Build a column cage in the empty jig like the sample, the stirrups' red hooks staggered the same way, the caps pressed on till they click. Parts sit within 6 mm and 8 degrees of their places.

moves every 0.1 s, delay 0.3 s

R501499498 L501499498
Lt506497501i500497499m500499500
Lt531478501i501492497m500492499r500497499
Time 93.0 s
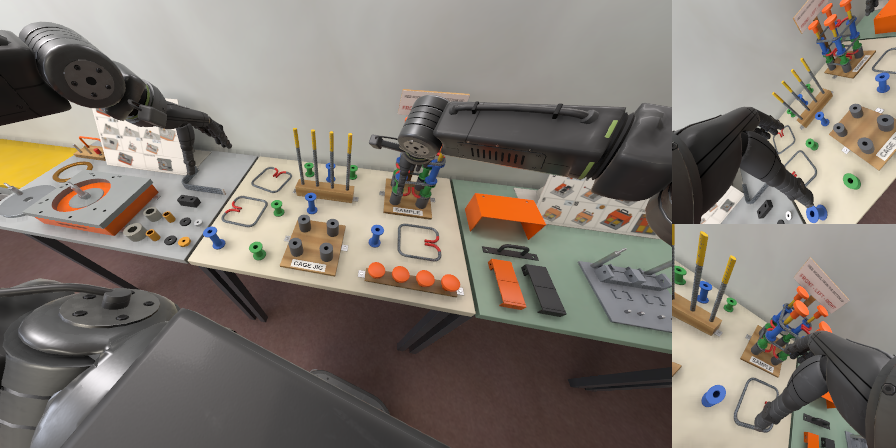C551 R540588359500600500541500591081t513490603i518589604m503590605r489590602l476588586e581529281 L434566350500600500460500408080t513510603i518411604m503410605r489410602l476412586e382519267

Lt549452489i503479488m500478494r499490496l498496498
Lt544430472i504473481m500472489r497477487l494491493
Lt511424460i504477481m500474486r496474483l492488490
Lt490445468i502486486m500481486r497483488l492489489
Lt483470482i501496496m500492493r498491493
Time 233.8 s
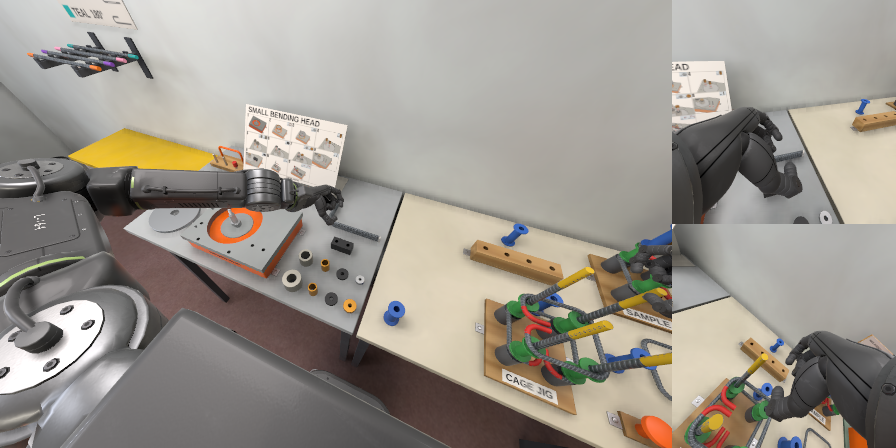C551 R613581287493600506533497594020t513516591i514563591m505537563r491534556l482533550e619551188 L500604345563574478467500406021t513484591i514437591m505463562r492466555l482467550e394556310

B508458500
B509450500
B511443500
B512438500
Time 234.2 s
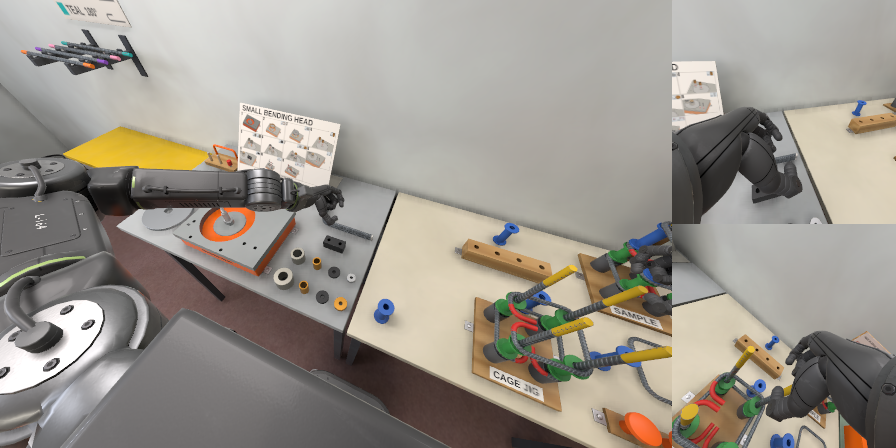C551 R614581287493600506533497594020t513516591i514563591m505537563r491534556l482533550e618551188 L501604345563574478467500406021t513484591i514437591m505463562r492466555l482467550e394556311

B513434500
B513432500
B513431500
B513432500
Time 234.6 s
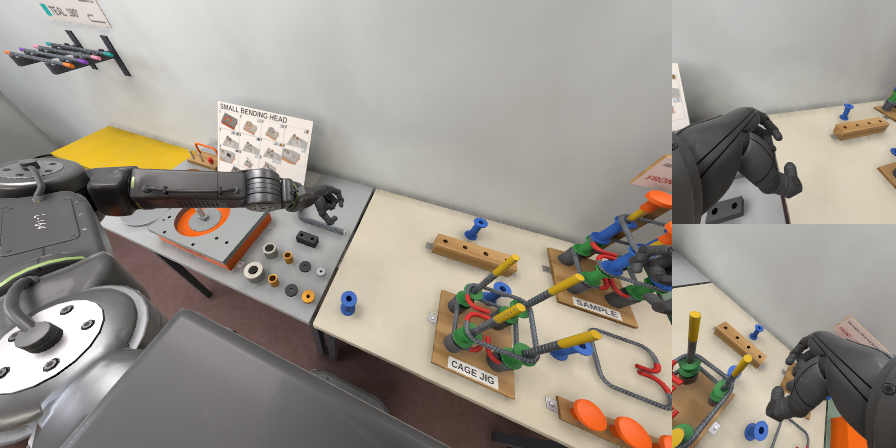C551 R614581287493600506533497594020t513516591i514563591m505537563r491534556l482533550e616551189 L500604345563574478467500406021t513484591i514437591m505463562r492466555l482467550e392556311

B512436500
B511441500
B510447500
B509454500
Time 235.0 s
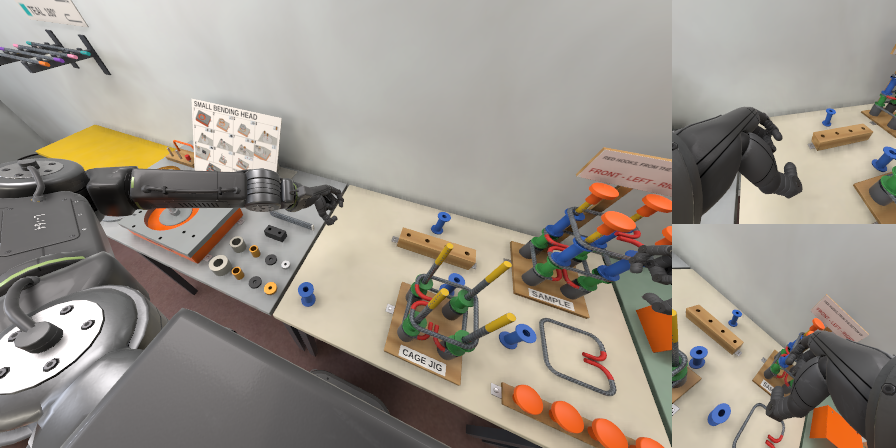C551 R613581287493600506533497594020t513516591i514563591m505537563r491534556l482533550e615551189 L500604345563575478467500406021t513484591i514437591m505463562r492466555l482467550e391556311

B507462499
B505472499
B503483500
hold
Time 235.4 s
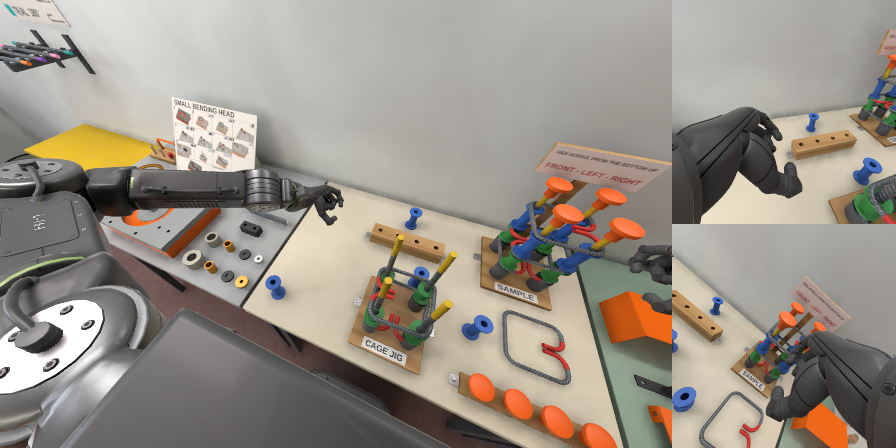C551 R613581287492600506533497594020t513516591i514563591m505537563r491534556l482533550e616551189 L500604345563575478467500406021t513484591i514437591m505463562r492466555l482467550e391556311

hold
hold
hold
hold
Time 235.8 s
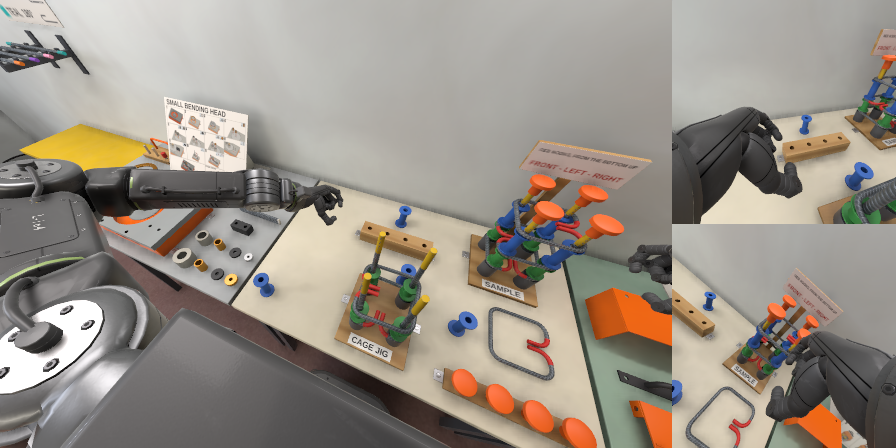C551 R613581287492600506533497594020t513516591i514563591m505537563r491534556l482533550e618551189 L499604345563575478467500406021t513484591i514437591m505463562r492466555l482467550e393556310

hold
hold
hold
hold
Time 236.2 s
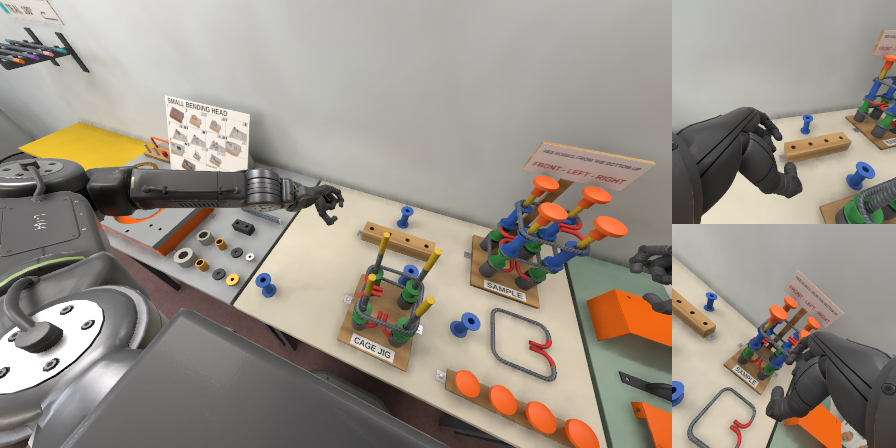C551 R613581287493600506533497594020t513516591i514563591m505537563r491534556l482533550e619551188 L500604345563574478467500406021t513484591i514437591m505463562r492466555l482467550e395556310

R496510502501498504500 L508508507500496499500
R494522504502495508500 L518518515500492498500
R491538506503492514500 L531529525499488497500
R488548507504490517500 L539534531499485496500
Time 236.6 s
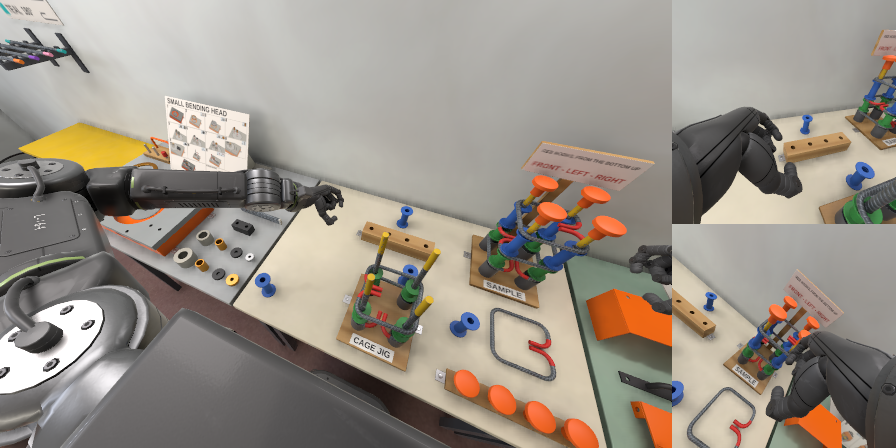C551 R613581287493600506533497594020t513516591i514563591m505537563r491534556l482533550e619551188 L500604345563574478467500406021t513484591i514437591m505463562r492466555l482467550e395556310

R483555505504489519500 L545537534499482496500
R479559502504488520500 L549536534500481496500
R475561500503488521500 L551535534500481496500e560542521
R473563499503488521500 L551535533501481496500e563540516
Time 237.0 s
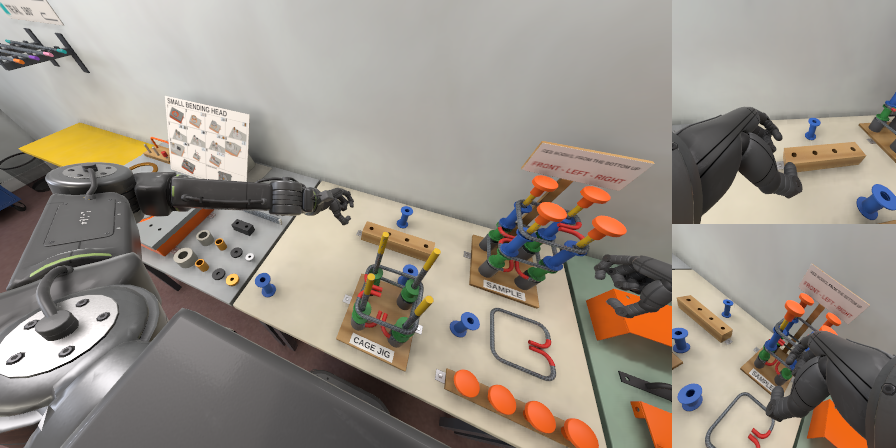C551 R610594289477597508525498597020t513516591i514563591m505537563r491534556l482533550e619552188 L510614354568572485479499402021t513484591i514437591m505463562r492466555l482467550e403562317

R472564499502489521500 L552535533501482496500
R471564500501489520500 L552536532501483496500
R470563502500490519500 L551536532501485497500
R470559505500490518500 L548536530501486497500
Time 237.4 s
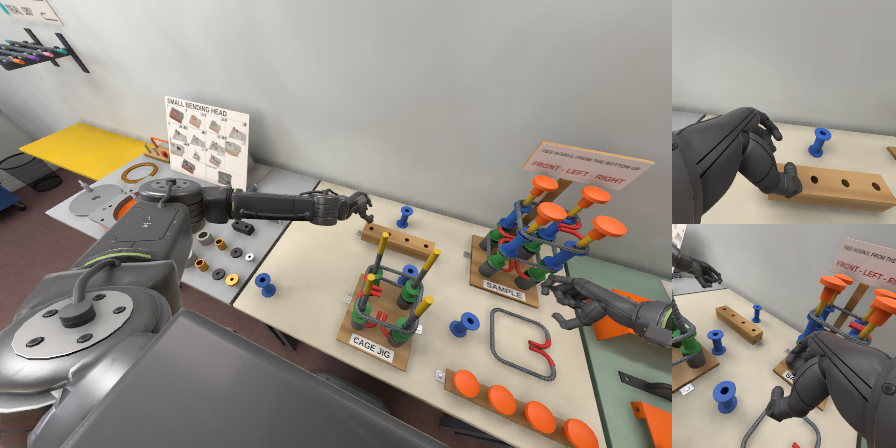C551 R601614290453588506511499599020t513516591i514563591m505537563r491534556l482533550e620553192 L527626365572569499500499400021t513484591i514437591m505463562r492466555l482467550e422576325

R472550506500492516500e499538537 L541531525501489498500
R477538506500494513500 L532524519501491498500
R485523503500496508500 L519515511
R491510501
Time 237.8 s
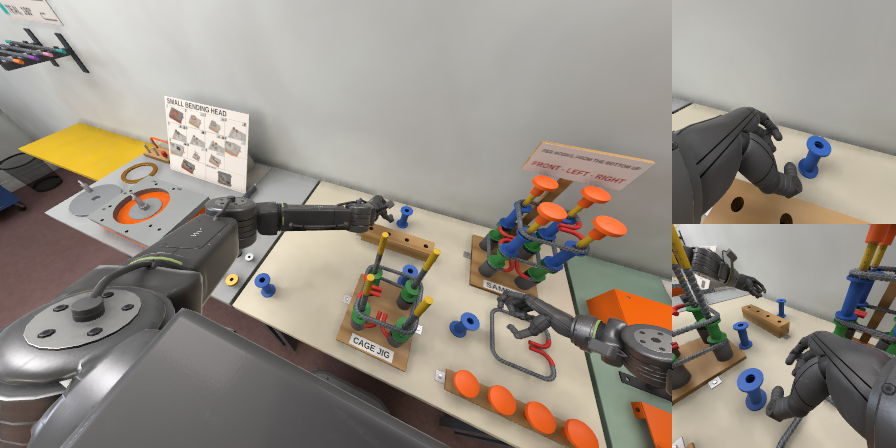C551 R591634290435576499499500600020t513516591i514563591m505537563r491534556l482533550e622558205 L544638376574567512516499401021t513484591i514437591m505463562r492466555l482467550e444588325

R496502500
hold
hold
hold
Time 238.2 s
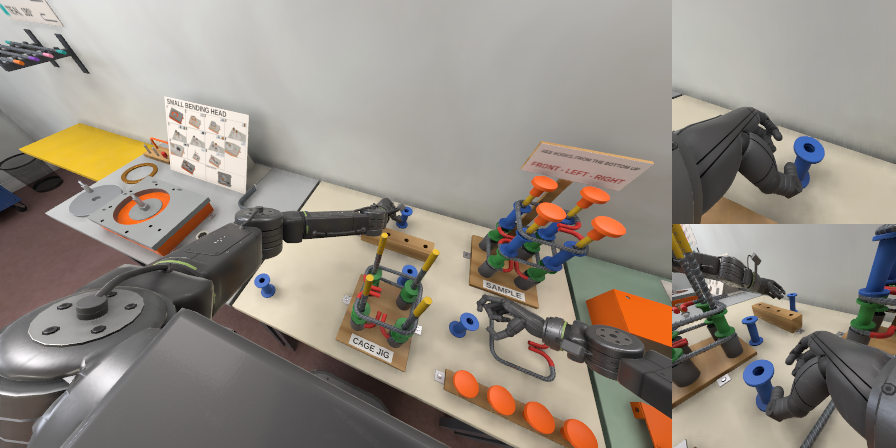C551 R586643292428569496494500600020t513516591i514563591m505537563r491534556l482533550e621568212 L551643380574566516522500402021t513484591i514437591m505463562r492466555l482467550e457593322

hold
hold
L498498500
hold
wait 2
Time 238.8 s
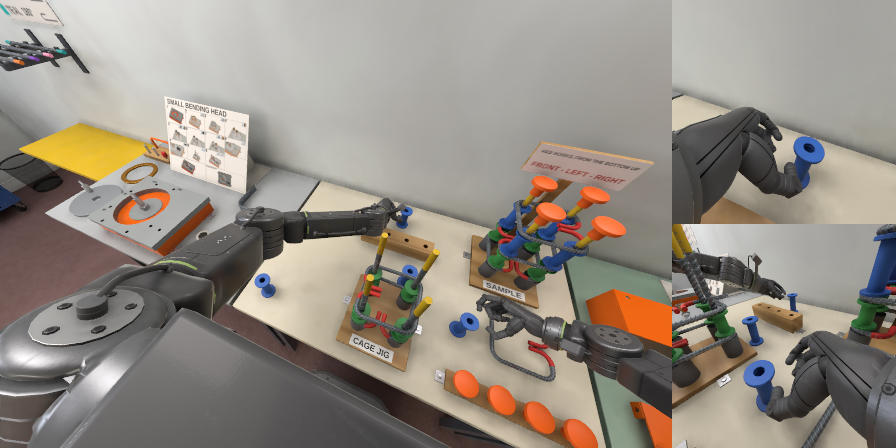C551 R586643292428569496494500600020t513516591i514563591m505537563r491534556l482533550e621568212 L551643380574566517522500402021t513484591i514437591m505463562r492466555l482467550e458593322

R495509500 L502509500
R491518500e496516504 L506519501e518506494
R486523499e495521504 L512524502e527507492
R484520499500501499500e495520501 L515521503
R481514498e496514500 L517513503
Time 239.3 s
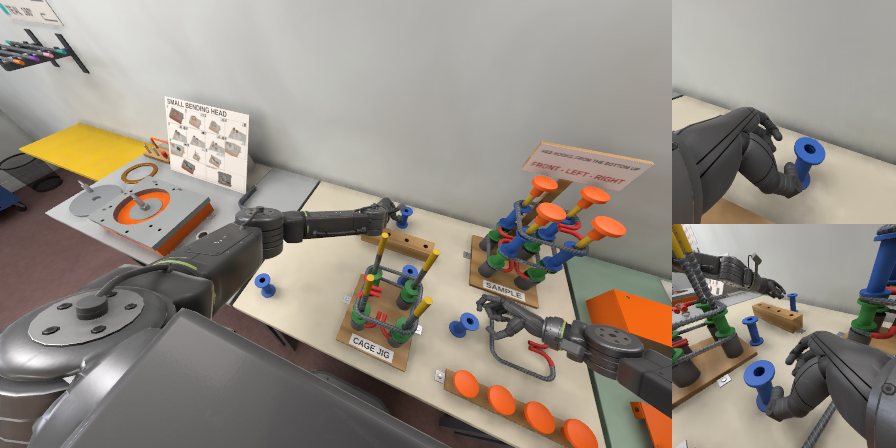C551 R586643292428569496494500600020t513516591i514563591m505537563r491534556l482533550e621568212 L551643381574565517522500402021t513484591i514437591m505463562r492466555l482467550e458593322

R480508498e496512499 L516508503
R485503498 L512503502
hold
hold
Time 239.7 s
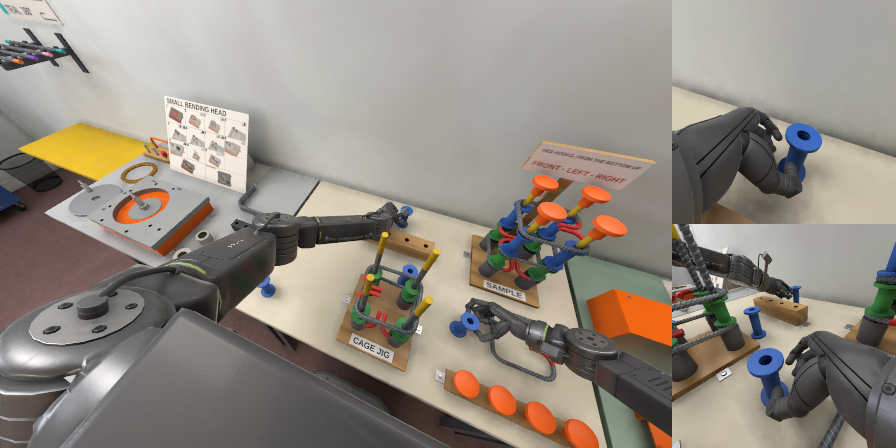C551 R581650292428570496494500600020t513516591i514563591m505537563r491534556l482533550e620574213 L556650382574565516522500402021t513484591i514437591m505463562r492466555l482467550e467594319

hold
hold
Rt501506500i501495500 Lt501494500i500505500
Rt501511499i501489500 Lt501489500i501511501
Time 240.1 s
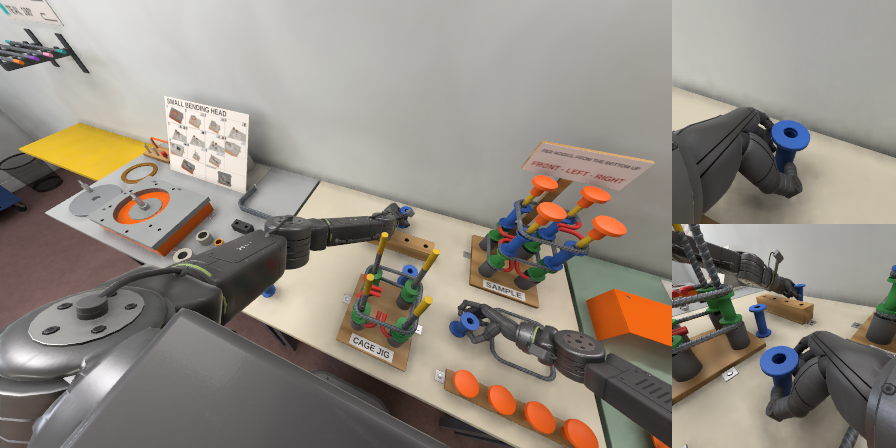C551 R577651292429570496495500600020t513516591i514563591m505537563r491534556l482533550e619576213 L559651382574565517522500402021t513484591i514437591m505463562r492466555l482467550e472594317

Rt501508500i501494500 Lt501489500i501512501
Rt500502499i500498499m500500499r500500499l501500499 Lt500499500i500500499
Rt500501498i500499498m500500497r500500497l501500498 Lt500500498i500501497m500500498r500500499l501500498
Rt500502498i500497498 Lm500500497r500500497
Rm500500497l501500498 Lt500498499i500504499
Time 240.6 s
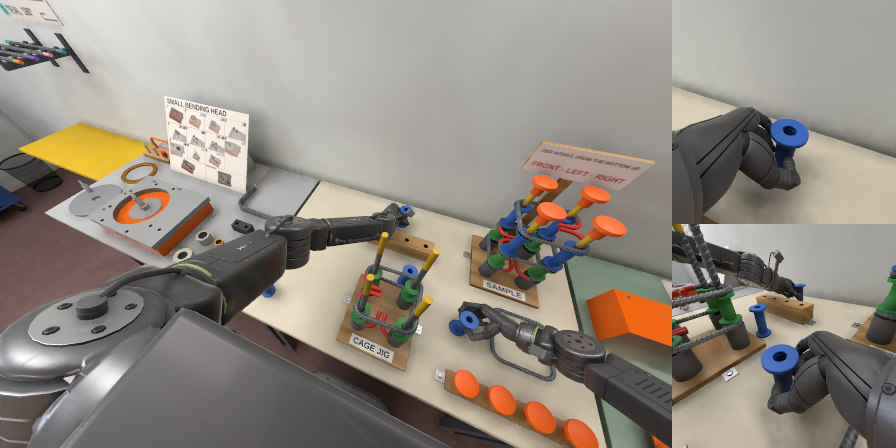C551 R577651292429570496495500600011t514523591i514556592m505537563r491534556l482533550e619576212 L559651382574566517522500402010t514477591i514445593m505463562r492466555l482467550e472594317

Rt501503499i501496499m500500497r500500498l501500498 Lt500497499i500503500m500500497l500500498
R498493499r500500498 L498491499m500500497r500500498l500500498
R498482499t501504499m500500497r500500498l500500498 L498478499t501496499i501503499r500500498
R497469500500499500500t500504499r500500498e504486491 L496465495500501500500i501504499m500500497r500500498l500500498
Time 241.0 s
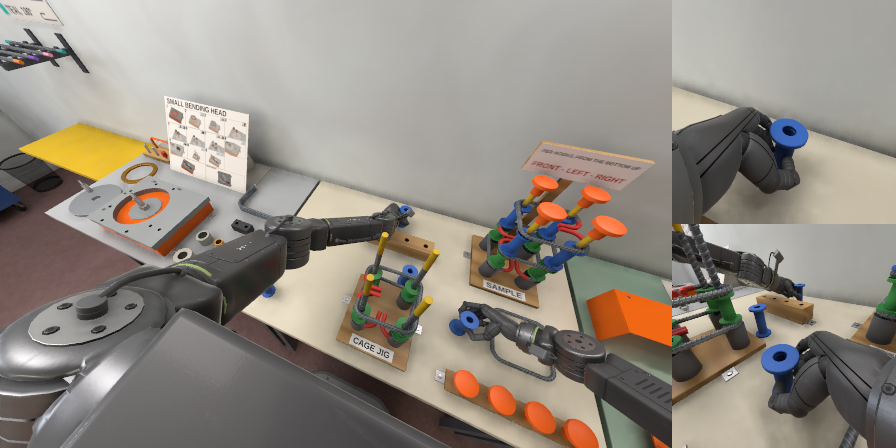C551 R577651292429570496495500600011t514523590i514556591m505537560r491534553l482533548e619576212 L559651382574566517522500402010t514477590i515445590m505463560r492466553l483467548e472594317

R493457500500498500500m500500498r500500498 L493456487500505499500r500500498
R488449500500496500500m500501498r500501498l500501499 L487452477500509500500m500500498l500499498e457481520
R483444500500495500500 L483449468500513500500t500496499m500499498r500499499e450477520
R480442499500494500500 L480446463500515500500e449473518
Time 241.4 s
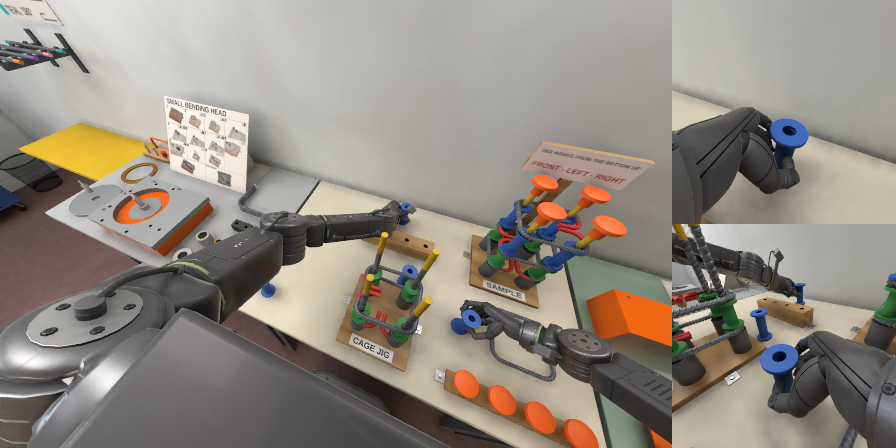C551 R577646291429570496494500600010t515523590i515556591m505537556r492534551l482533546e620573211 L559646382574566517522500402009t514477590i515445591m505463557r492466551l482467546e469593319

R479442498500494500500 L480445461500517499500e452469516
R479441497500493501500 L481443462500518499500r499499499l500499499
R480441495500493501500 L482442464500518500500
R480441494500492501500 L482441465500518500500
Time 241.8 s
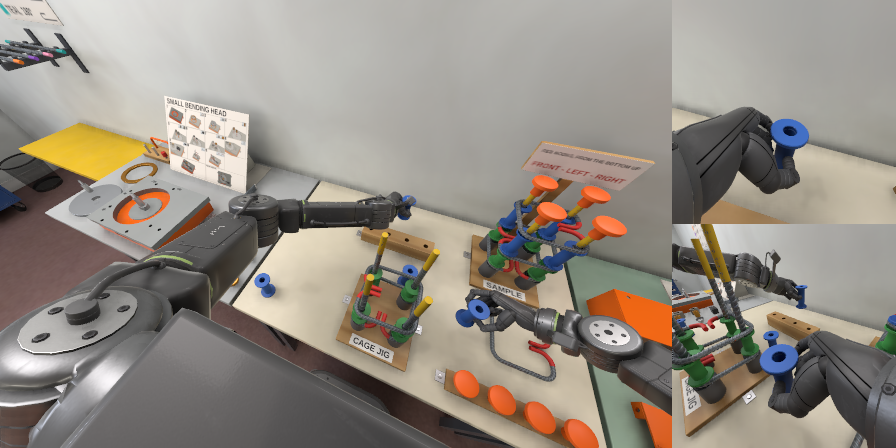C551 R573629292429570492490500599011t514523590i515556591m505538554r492534549l482534545e622565208 L555630373575566508511500401010t514477590i515445591m505463554r492466549l482466544e453586326

R480442493500492500500 L482440466499519500500
R479442492500492500500 L481441466499519500500e467456504
R477443492500492500500 L481441465499520500500e469453502
R475444491500491501500 L479444463500520500500e468455498
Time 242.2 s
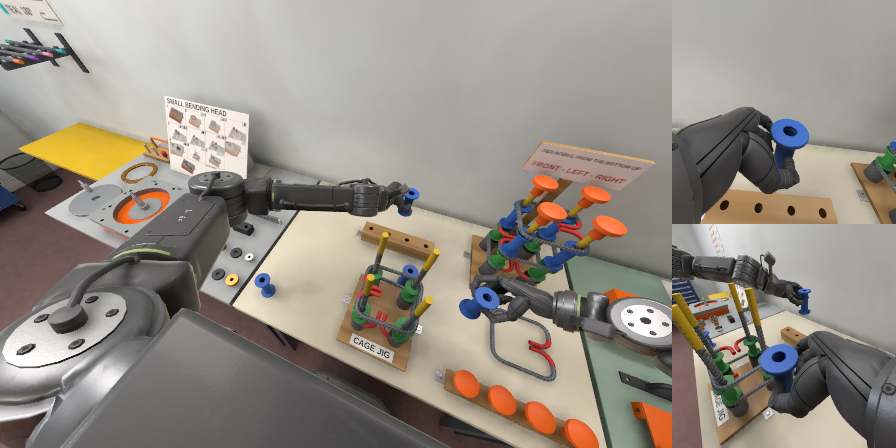C551 R567609290430570487482500598011t514523590i515556591m505538554r492535549l482534545e623559205 L549611361575566494492501400010t514476590i515445591m505462554r491465548l482465544e439575330

R472445491500490501500 L477447460500521500500e470457495
R468449491500489501500 L474452457500522499500
R464455491500488501500 L472458453499522500500
R459466493500487501500e502492533 L469467449499522499500
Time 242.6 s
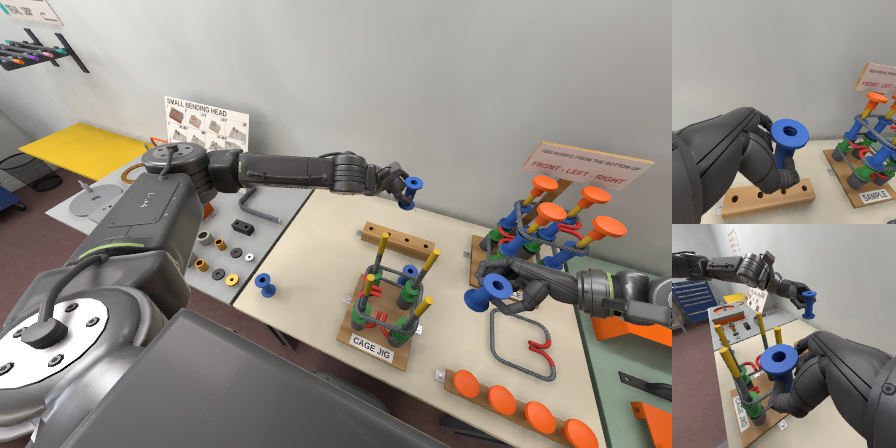C551 R560591288432570481473500596011t514523590i515556591m505538554r492535549l482534545e623555205 L543592349572566478471500404010t514476590i515445591m505462554r491465548l482465544e429561331

R454479496500487501500e501493541 L467477447499521500500
R454493499500488500500e500496543 L469487450500518499500
R460502501500491500500e498499541 L473493458500515500500
R472505501500494500500 L481497470500510500500
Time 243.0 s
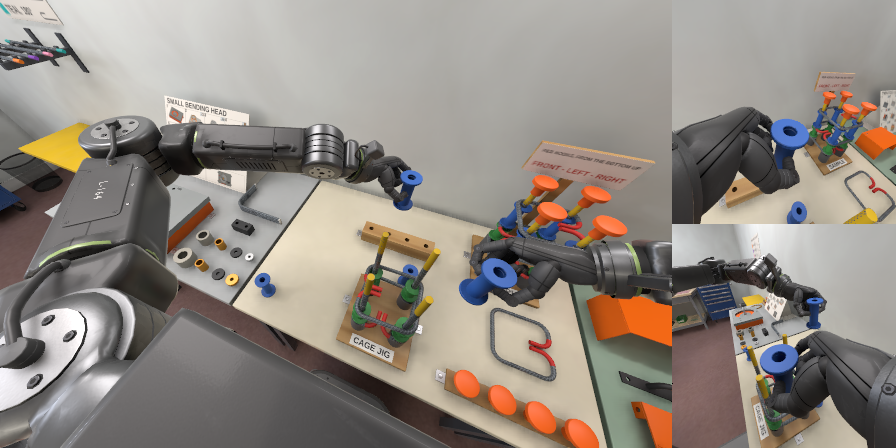C551 R549575285434570472460500592011t514523590i515556591m505538554r492535549l482534545e624552211 L534578334565566461449500414010t514476590i515445591m505462554r491465548l482465544e418550327

R485504500500497501500 L490499483499506500500
hold
hold
hold
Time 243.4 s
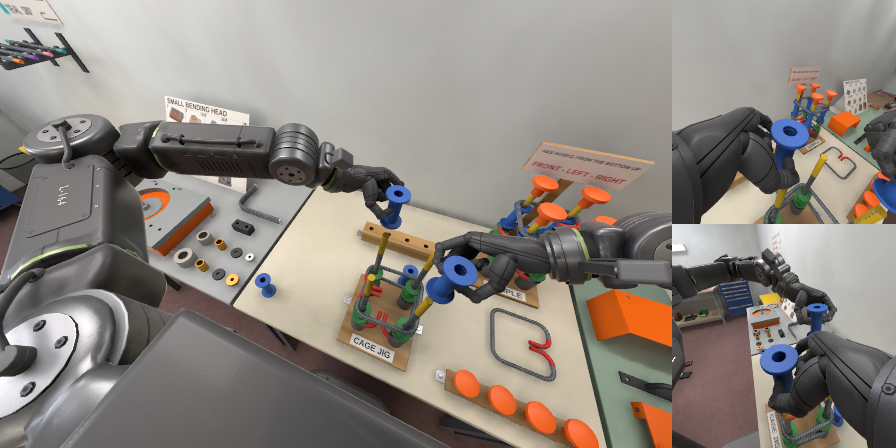C551 R536574285438570464450500586011t514523590i515556591m505538554r492535549l482534545e624551224 L524575319557566451434501424010t514476590i515445591m505462554r491465548l482465544e409547322

hold
hold
hold
hold
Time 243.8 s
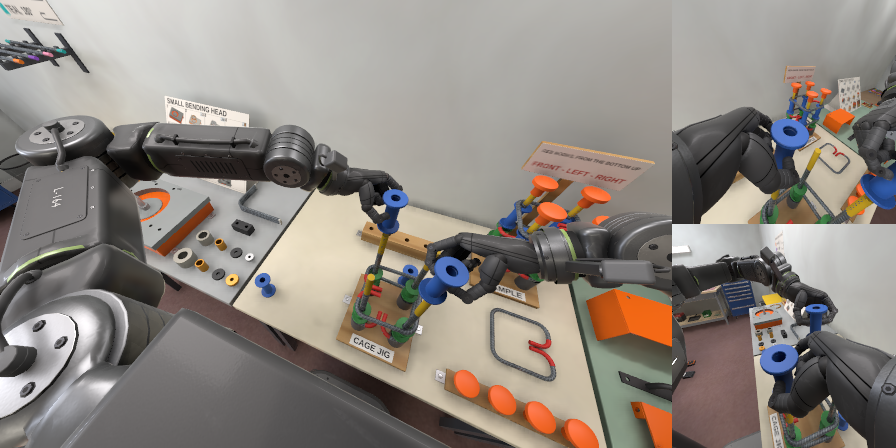C551 R534575285438569463449500586011t514523590i515556591m505538554r492535549l482534545e623551226 L523575318556565449433500426010t514476590i515445591m505462554r491465548l482465544e407547321

L500500498t501496499i500504498
hold
hold
hold
R500507498498500500500 L500507498
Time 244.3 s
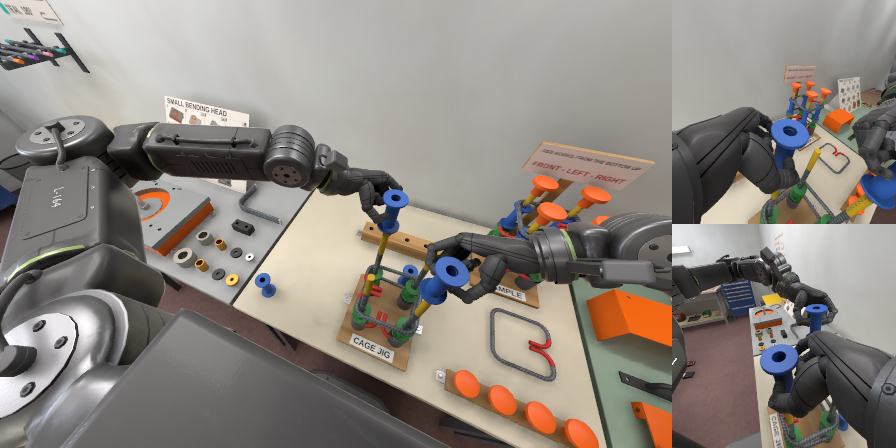C551 R534575285438569463449500586011t514523590i515556591m505538554r492535549l482534545e623551226 L523575318556565449433500426010t514477590i515446591m505462554r491465548l482465544e407547321

R501514497496500500500 L499514497499500499500
R502517497 L499517497
R501515498 L499515498
R500512498t501505499i500497500r500501499l500501499 L500512498
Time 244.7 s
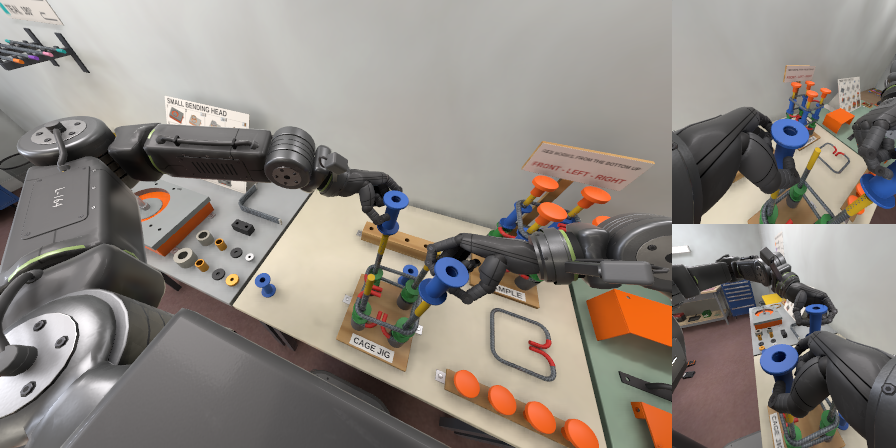C551 R534576285438569463449501586011t514523590i515556591m505538554r492535549l482534545e623551226 L524576318556565449433500426010t515477591i515446591m505462554r491465548l482465544e408548321

R499509498 L500510498
R499506498500500499500
L499503499
R500501499
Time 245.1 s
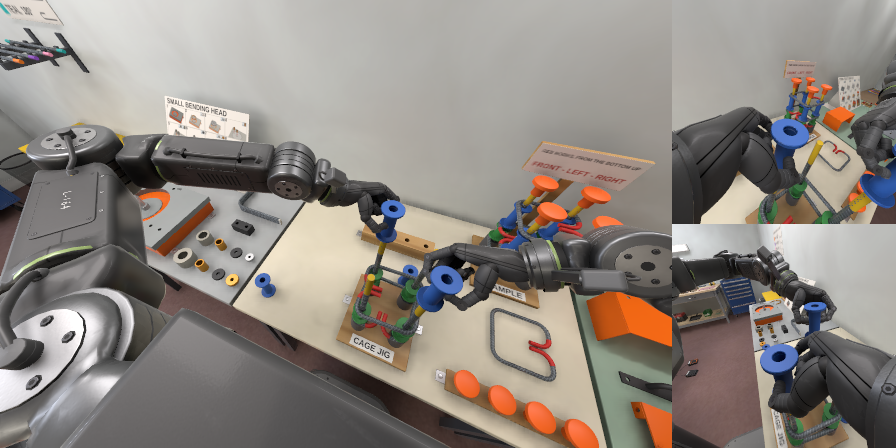C551 R535581284438568461449503586011t514524590i515556591m505538554r492535549l482534544e623554225 L523581317557564448433500426010t515477591i515446591m505462554r491465548l482465544e407550321

hold
hold
hold
R500512499 L500512499
R500526499501500501500 L500526499
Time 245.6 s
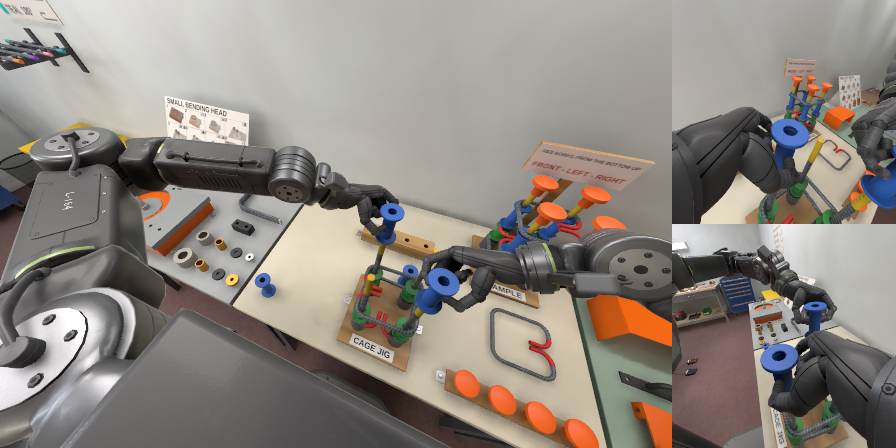C551 R535582284438568461449503586010t515524591i514556592m505538554r492535548l482535544e623554225 L523582317557564448433500426010t515477591i515446591m505462554r491465548l482465544e407551321

R500541498 L500541499
R500548498e498519500 L500549499
R500552498501500501500e497519502 L500553499
R500553498502500500500 L499553499
R499551498502500500500 L499551498
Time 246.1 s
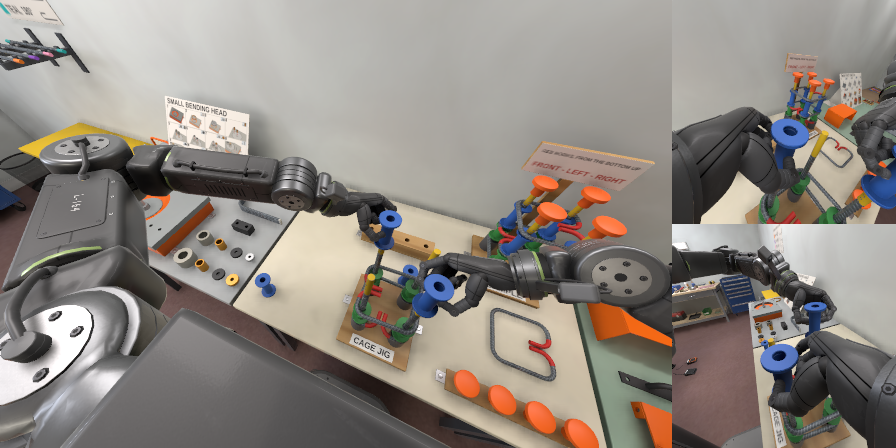C551 R535589285438568461449502586010t515524591i514556592m505538554r492535548l482535544e623557225 L523589317557564448433500426010t515477591i515446591m505462554r491465548l482465544e408555322

R499547499502500500500 L499547498
R499537499i501495498 L499538499
R500527499 L499528499
R500515499 L500515499
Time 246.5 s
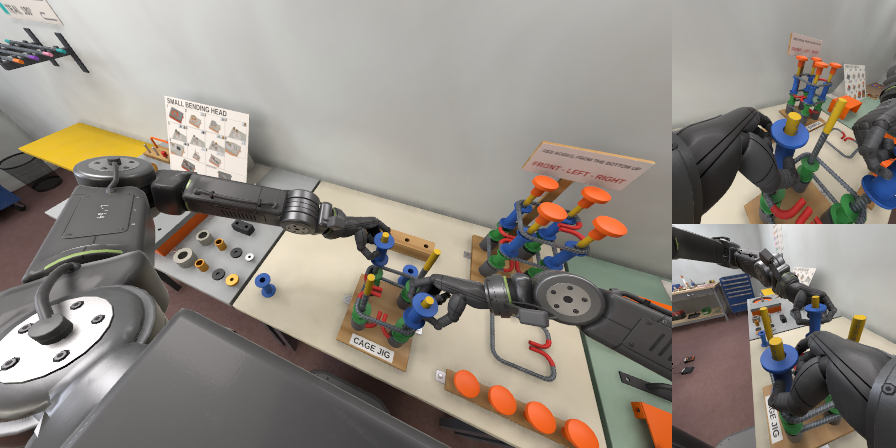C551 R535606284437568462449501586010t515524591i514556592m505538554r492535548l482535544e622564225 L523607317557564448433500426010t515477591i515446591m505462554r491465548l482465544e409564321

L500507499
hold
hold
hold
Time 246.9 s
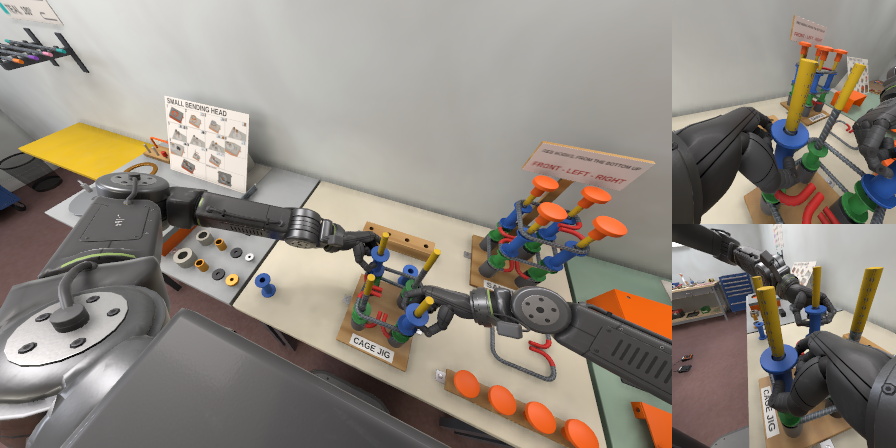C551 R535617284437568462449500586010t515524591i515556592m505538554r492535548l482535544e621569226 L523618317557564448433500426010t515477591i515446591m505462554r491465548l482465544e411570320

Rt500502499i500498499 Lt500498499i500502499
Rt500500499i500499500 Lt499500500i500501500
Rt500499500i500501500 Lt500501500i500499500
Rt500498500i500502500 Lt500502500i500498500
Rt500498500i500503500 Lt500503500i500498500
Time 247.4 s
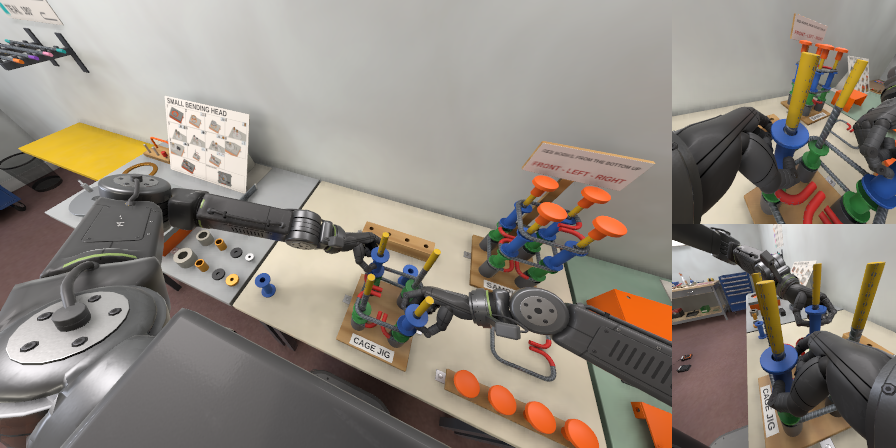C551 R535617284437568462449500586011t515524591i515556592m505538554r492535548l482535544e621569226 L524618317557564448433500426010t515477591i515445591m505462554r491465548l482465544e411571320

Rt500497500i500503500 Lt500503500i500497500
Rt499493500i499506500m500499503r500499502l500500501 Lt499507500i499493500m500501503r500501502l500500501
Rm500500505r500498503 Li499493500m500500505r500501504l500500503
Rm500500505r500499505l501498503 Lm500500505r500501503l500502504
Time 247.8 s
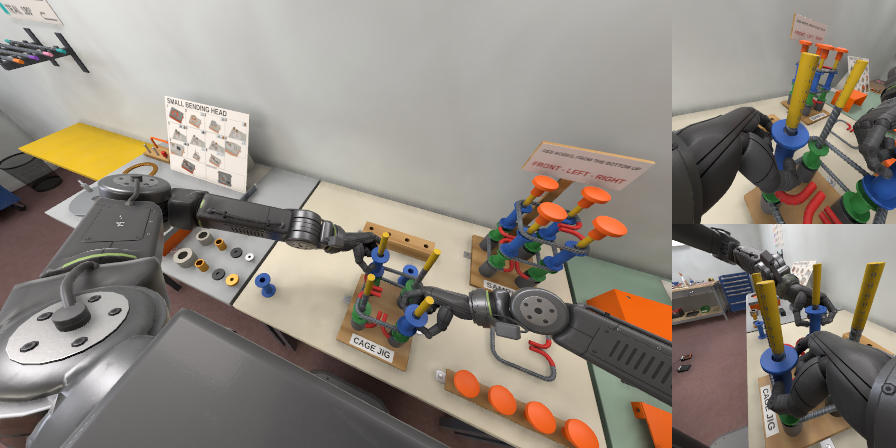C551 R535617284437568462449500586014t514521591i514558592m505538554r492535548l482535544e621569226 L524618317557564448433500426013t514479591i515443591m505462554r491465548l482465544e411571320

Rm500500505l500499503 Lm500500505l500501502
R504499501r500500503 L494498504m500501504r500500502l501502503e499487503
R512496506l500500501 L484495512e494473503
R521494511m500500501r500500502l500500501 L475495520499501500500e494458505
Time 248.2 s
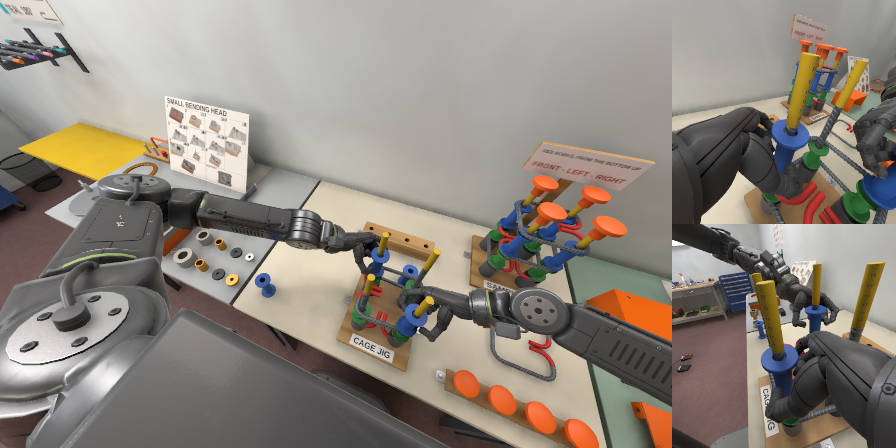C551 R535617284437568462449500586023t514515591i514564592m505537559r492534552l482534546e621569226 L524618317557564448433500426023t513485591i514436591m505463558r491466551l482466547e411571320

R528493515l500500501 L472498524m500500501r500500502l500500501e501448508
R531496512501501500500l500500501 L474511525l500500501e514444514
R533501505l501499502 L477529523501501501500r500500502e527460518
R534507498500503500500 L478546516501505501500e533482519
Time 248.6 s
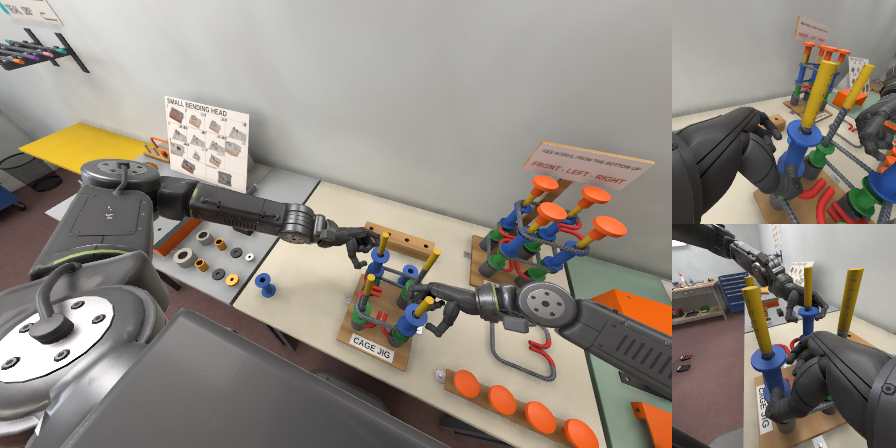C551 R539616287437568462449500586023t513515591i513564592m505537562r492534555l482533548e621569225 L518617321556564447432499427023t513486591i514436591m505464562r491466553l482468549e409564321

R535511495499503500500l500500501e500499488 L477556507502511502500e532503516
R533512499499505501500l500500501 L475554499502515502500e527514512
R528510507500505501500 L475543494502517502500e517515507
R520508517500506501500 L473532492502517502500e508512503
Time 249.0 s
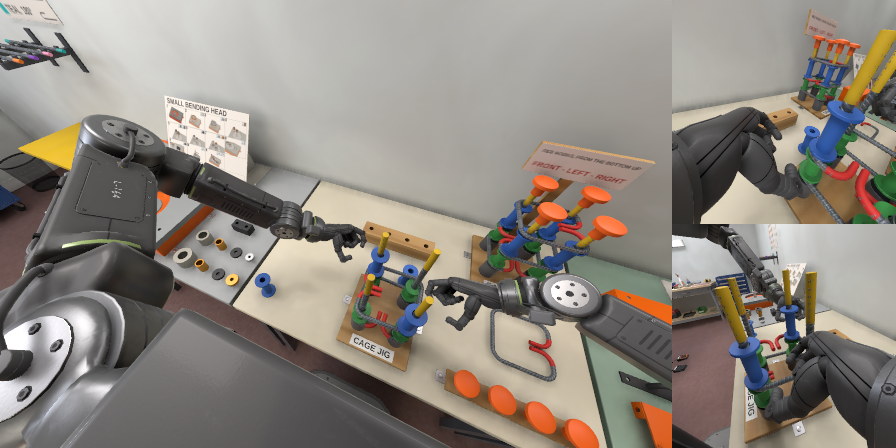C551 R550617289436568464451500587023t513515591i513564592m505537562r492534556l482533550e622568221 L511627329555564446430500428023t513486591i514436591m505464562r491466555l482468550e415550326

R512506528500506500500 L469523491502519502500e499511499
R504507537499506500500 L462518491502521502500e494509497
R498508544499507501500 L456514492503523502500e490506495
R494512547500507501500 L450509493503523502500e488502494
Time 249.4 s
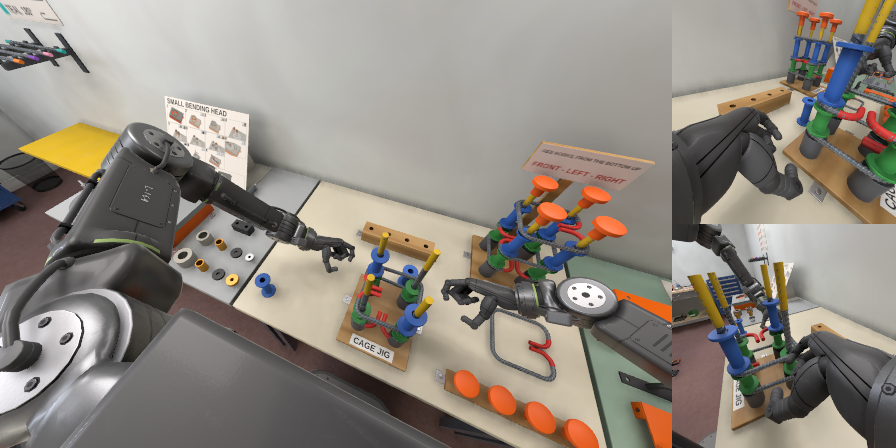C551 R559620292433567467456499590023t513515591i513564592m505537562r492534556l482533550e622568218 L502641327543566438418500443023t513486591i514436591m505464562r491466555l482468550e421554329

R492516547500507501500 L446505494503524502500e486501493
R491522545500507500500 L442500496503524501500e481501490
R491527542500507500500 L439496498503525501500e477503487
R493531537500506500500 L436493500503524500500e474504484
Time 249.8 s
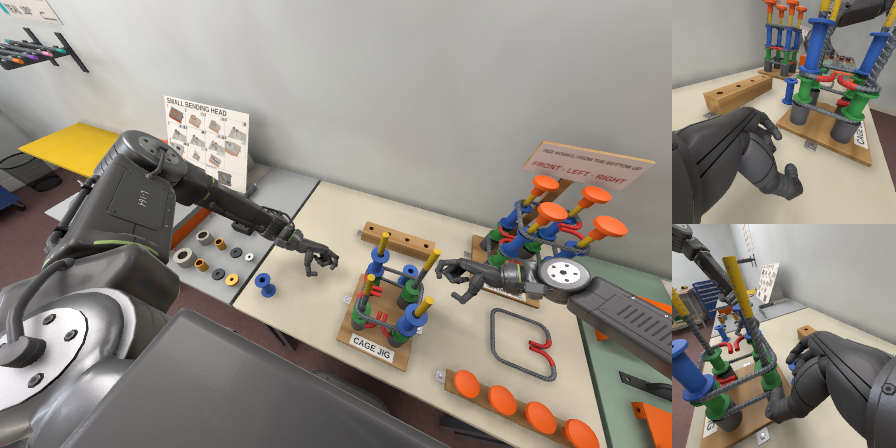C551 R559624306430566472462500593023t513515591i513564592m505537562r492534556l482533550e620572228 L487646325525569432406500465023t513486591i514436591m505464562r491466555l482468550e418557327

R495534531500506501500 L435491502503523501500e473506482
R497533523501505500500 L440491503503521500500e477504483
R498529516501504500500 L450492503503517500500e482505486
R499520510501503500500 L465493502502512500500e489503491
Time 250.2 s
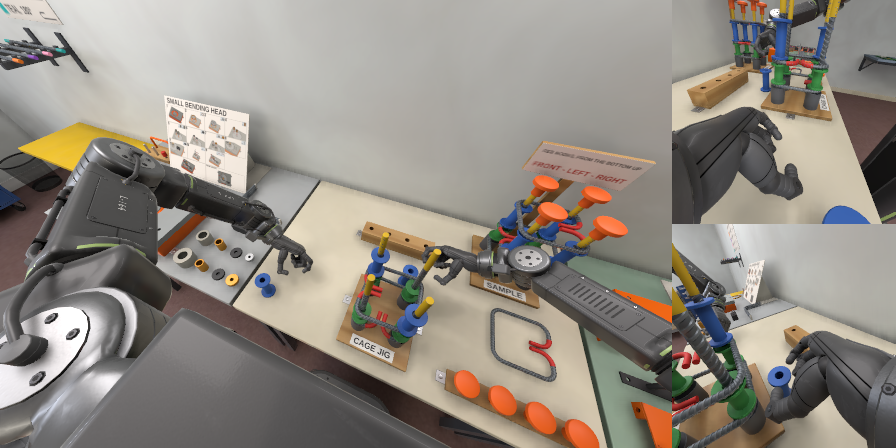C551 R557632320428565476468500595023t513515591i513564592m505537562r492534556l482533550e614578240 L466645324506571430400500492023t513486591i514436591m505464562r491466555l482468550e411557323

R500512505 L481495500501507500500e495503496
hold
hold
L501499499
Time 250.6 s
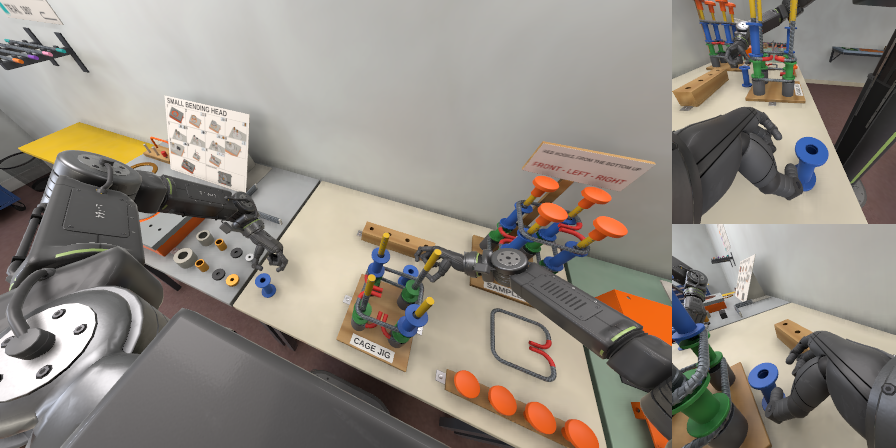C551 R557642326427565479472500596023t513515591i513564592m505537562r492534556l482533550e609585246 L450643326493573432400500510023t513486591i514436591m505464562r491466555l482468550e403559317

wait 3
R501499498 L501499499
L502499499
R501499498
hold
